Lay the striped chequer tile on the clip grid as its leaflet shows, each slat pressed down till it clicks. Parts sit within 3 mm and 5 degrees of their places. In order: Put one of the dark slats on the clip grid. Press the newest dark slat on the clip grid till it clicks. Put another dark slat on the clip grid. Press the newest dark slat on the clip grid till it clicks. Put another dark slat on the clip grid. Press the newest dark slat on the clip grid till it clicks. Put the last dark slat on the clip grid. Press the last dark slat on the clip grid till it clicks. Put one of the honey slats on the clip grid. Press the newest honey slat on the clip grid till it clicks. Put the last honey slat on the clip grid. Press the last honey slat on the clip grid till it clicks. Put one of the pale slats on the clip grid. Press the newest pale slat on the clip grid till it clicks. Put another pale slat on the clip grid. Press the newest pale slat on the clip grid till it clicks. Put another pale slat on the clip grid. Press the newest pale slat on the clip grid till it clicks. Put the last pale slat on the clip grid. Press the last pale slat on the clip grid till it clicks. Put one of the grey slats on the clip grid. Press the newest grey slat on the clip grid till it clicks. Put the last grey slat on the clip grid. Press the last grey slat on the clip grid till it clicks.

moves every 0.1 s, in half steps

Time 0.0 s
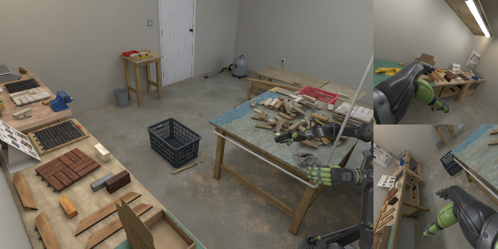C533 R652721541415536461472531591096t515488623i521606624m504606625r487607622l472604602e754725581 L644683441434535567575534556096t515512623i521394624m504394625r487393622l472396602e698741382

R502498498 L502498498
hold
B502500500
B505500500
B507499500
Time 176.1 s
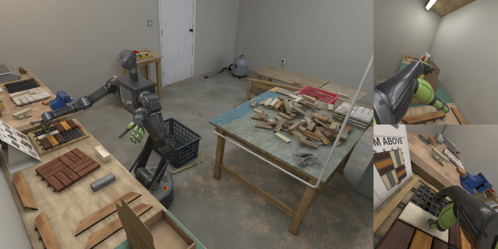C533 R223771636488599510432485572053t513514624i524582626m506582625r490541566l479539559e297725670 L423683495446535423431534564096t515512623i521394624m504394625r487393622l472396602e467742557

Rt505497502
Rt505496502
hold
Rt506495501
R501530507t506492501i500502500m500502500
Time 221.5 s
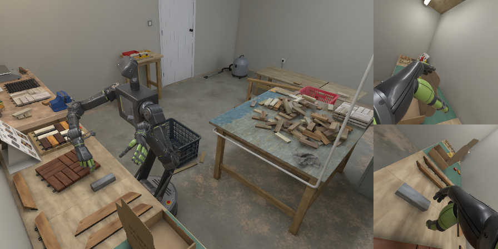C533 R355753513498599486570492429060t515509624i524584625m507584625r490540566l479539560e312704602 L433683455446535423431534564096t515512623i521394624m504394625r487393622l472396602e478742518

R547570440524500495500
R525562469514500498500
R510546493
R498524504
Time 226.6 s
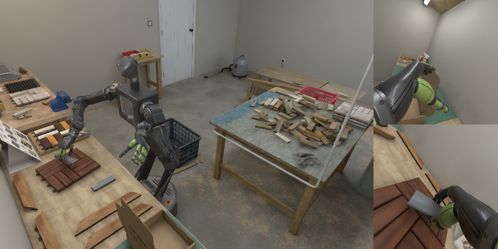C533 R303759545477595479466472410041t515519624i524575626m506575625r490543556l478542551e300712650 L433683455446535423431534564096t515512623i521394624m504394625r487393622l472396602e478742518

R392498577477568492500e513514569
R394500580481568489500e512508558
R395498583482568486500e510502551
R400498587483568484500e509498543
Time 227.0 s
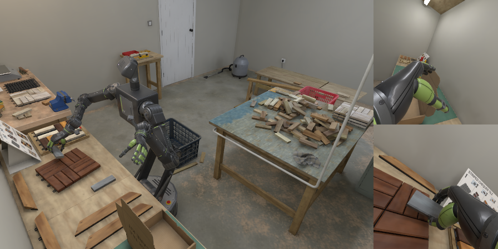C533 R280759562475594477425467443041t515519624i524575626m506575625r490543556l478542551e303714664 L433683455446535423431534564096t515512623i521394624m504394625r487393622l472396602e478742518

R403496590486568483500e506492536
R404498593489568480500e503488528
R408496595492566479500e501486522
R412496599495564478500e501484518
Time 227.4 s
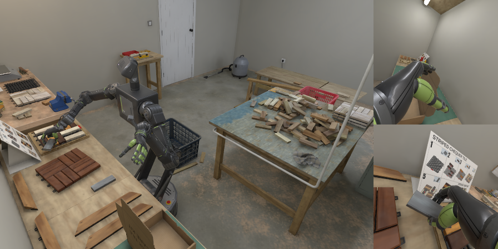C533 R260759583480596482403478490041t514519624i524575626m506575625r490543556l478542551e304712671 L433683455446535423431534564096t515512623i521394624m504394625r487393622l472396602e478742518

R416496600496564479500e499484513
R417496603500562480500e496482505
R421496605503560479500
R422494606504556482500
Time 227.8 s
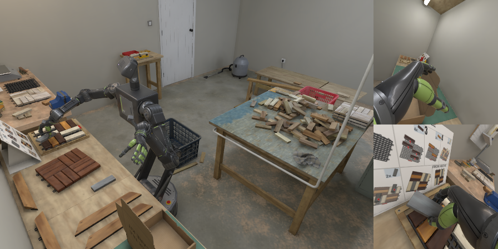C533 R242759605489599489406493534041t514519624i524575626m506575625r490543556l478542551e304708673 L433683455446535423431534564096t515512623i521394624m504394625r487393622l472396602e478742518

R426496607505552483500
R427498610507548485500
R429500611508544486500t503522495
R435508602509538491500
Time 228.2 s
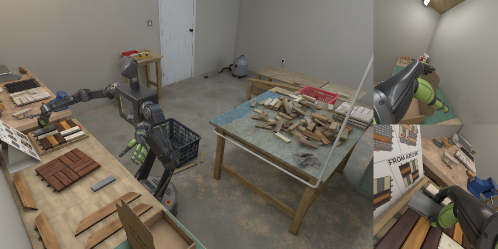C533 R226760629498600497424500565041t515519624i524575626m506575625r490543556l478542551e302707670 L433683456446535423431534564096t515512623i521394624m504394625r487393622l472396602e478742518

R446522588508530492500
R464534561506518496500
R483534528
R497524507501502503500
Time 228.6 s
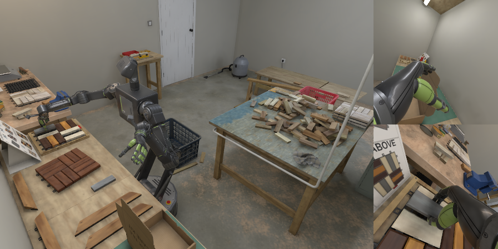C533 R219767640501600500432501573041t515518624i524575626m506575625r490543556l478542551e301708664 L433683456446535423431534564096t515512623i521394624m504394625r487393622l472396602e478742518

R502510501
hold
hold
hold
hold
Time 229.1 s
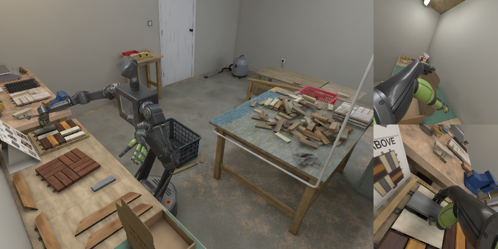C533 R219768640500600500432500573041t515518624i524575626m506575625r490543556l478542551e301709663 L433683456446535423431534564096t515512623i521394624m504394625r487393622l472396602e478742518

R503496497
hold
hold
hold
R505504502500498500500
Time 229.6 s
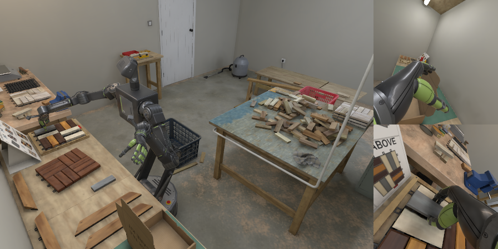C533 R219768640500600500432500573041t515518624i524575626m506575625r490543556l478542551e301709663 L433683456446535423431534564096t515512623i521394624m504394625r487393622l472396602e478742518

R507512503
R506516505
R504514502t500517497i499491498m500492498e496502494
R502508501t500506499i500497499m500497499e498498495
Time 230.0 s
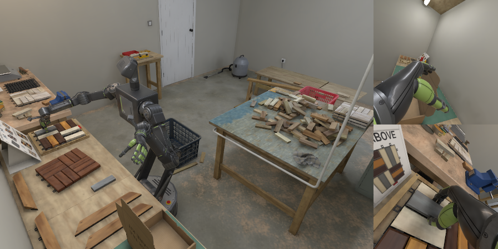C533 R220772640500600500431500573042t515518624i524575626m506575625r490543556l478542551e302710664 L433683456446535423431534564096t515512623i521394624m504394625r487393622l472396602e478742518

Rt500499500i500501500m500501500
Rt500497500i500503500m500503500
Rt500496500i500505500m500505500
Rt500494500i500506500m500506500r500500503l501498502
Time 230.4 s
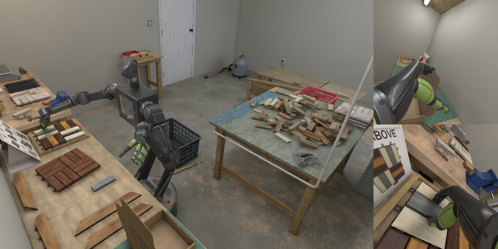C533 R220772640500600500431500573048t515515624i524578625m506579625r490543556l478542551e302710664 L433683456446535423431534564096t515512623i521394624m504394625r487393622l472396602e478742518

Rt500496500i500504500m500503500r500499504l500499503
R502498501r500498507l501498506
R502496501r500499504l500499504
R502488501r500501503l500500502
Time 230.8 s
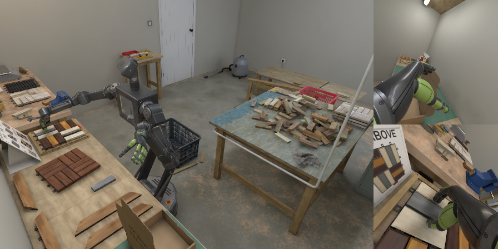C533 R220772640500600500431500573056t515511624i524582625m507582625r490541563l478540556e302710664 L433683456446535423431534564096t515512623i521394624m504394625r487393622l472396602e478742518

R501478503504500502500t500501500r500500502l500500502
R493478510509500509500r500500502
R485486519517500516500
R480494526517500516500r500499501l501500501
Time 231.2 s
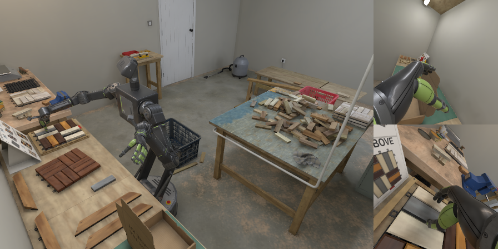C533 R218768643494600507432491572055t515512625i524582625m507582625r490541565l478539558e301709664 L433683456446535423431534564096t515512623i521394624m504394625r487393622l472396602e478742518

R480498524514500513500
R488498517r500499501
R498496505l500500501
hold
